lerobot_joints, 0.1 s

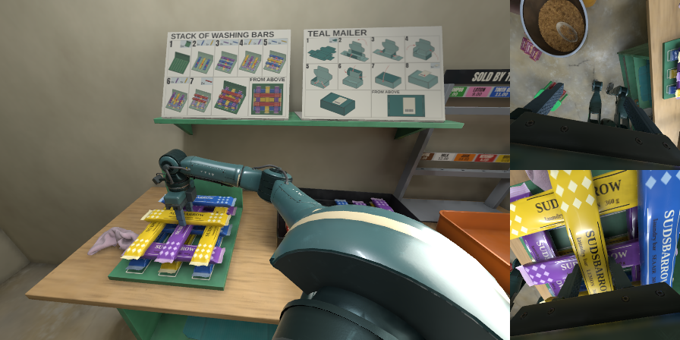R joints 72 46 -63 79 -106 100 -1, 541 -315 101, 1 0 -100, 50 -87 1, 47. L joints 144 42 -119 93 -52 98 -136, 423 228 361, 0 0 -100, 0 -100 0, 110. Torso joints 347. Base. Head -55 26. Camera 82 -75 506, 52 -74 -44, -82 -57 0
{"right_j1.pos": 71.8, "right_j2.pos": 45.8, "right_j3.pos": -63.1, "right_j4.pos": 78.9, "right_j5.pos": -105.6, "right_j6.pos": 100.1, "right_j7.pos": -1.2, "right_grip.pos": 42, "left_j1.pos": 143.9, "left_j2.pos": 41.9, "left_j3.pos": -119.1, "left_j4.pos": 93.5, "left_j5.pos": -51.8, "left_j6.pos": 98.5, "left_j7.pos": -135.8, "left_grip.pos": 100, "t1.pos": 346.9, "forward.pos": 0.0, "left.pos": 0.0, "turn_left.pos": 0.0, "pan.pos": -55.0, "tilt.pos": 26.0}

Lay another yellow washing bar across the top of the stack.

{"right_j1.pos": 71.6, "right_j2.pos": 45.9, "right_j3.pos": -63.2, "right_j4.pos": 78.8, "right_j5.pos": -105.6, "right_j6.pos": 99.7, "right_j7.pos": -1.8, "right_grip.pos": 53, "left_j1.pos": 143.9, "left_j2.pos": 41.8, "left_j3.pos": -119.1, "left_j4.pos": 93.5, "left_j5.pos": -51.8, "left_j6.pos": 98.4, "left_j7.pos": -135.7, "left_grip.pos": 100, "t1.pos": 347.1, "forward.pos": 0.0, "left.pos": 0.0, "turn_left.pos": 0.0, "pan.pos": -54.9, "tilt.pos": 26.0}
